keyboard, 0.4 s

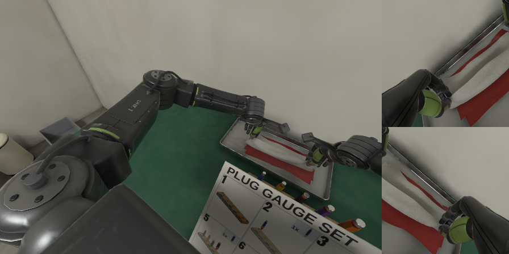R 446 518 307, -3 100 -3, 52 4 85, 0, tips 16 40 124, 21 54 125, 4 54 125, -12 48 122, -28 50 110. L 271 521 438, -3 100 -4, -67 -5 -74, 0, tips 15 -41 123, 21 -54 125, 4 -54 125, -13 -50 121, -28 -52 110. Base. Camera 583, 0 73 69, 100 0 0

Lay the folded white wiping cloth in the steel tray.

R> a9 f17 s12 k2 j1 L> a10 f17 s13 k2 j1
